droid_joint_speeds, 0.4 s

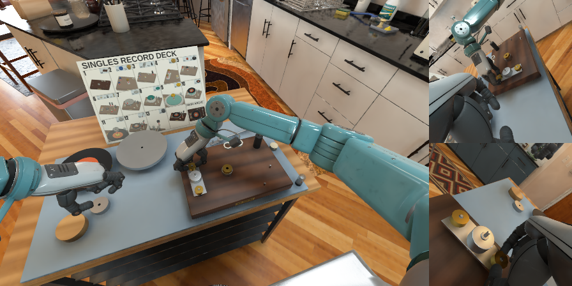R joints 62 26 -64 81 87 -69 -54, 486 -59 59, 0 0 -100, -10 99 0, 9, tips 18 30 106, 18 64 107, 6 43 69. L joints 51 55 -45 131 75 -72 -2, 387 151 174, 1 0 -100, -42 91 0, 19, tips 17 -23 106, 17 -70 108, 6 -44 74. Torso joints 308. Base. Head -18 49. Camera 143 -24 561, 63 -20 -75, -30 -95 0

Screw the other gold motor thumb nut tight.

[-0.27, 0.25, 0.00, 0.80, -1.36, 0.34, 2.36, 1.00, 0.000, 0.000, 0.000, 0.000, -0.002, 0.000, 0.000, 0.000, -0.007, 0.00, 0.00, 0.00, 0.00, 0.00, 0.00, 0.00, 0.80, 0.000, 0.000, 0.000, 0.000, 0.000, 0.000, 0.000, 0.000, 0.000, 0.000, 0.000, 0.000, 0.000, 0.00, 0.00]
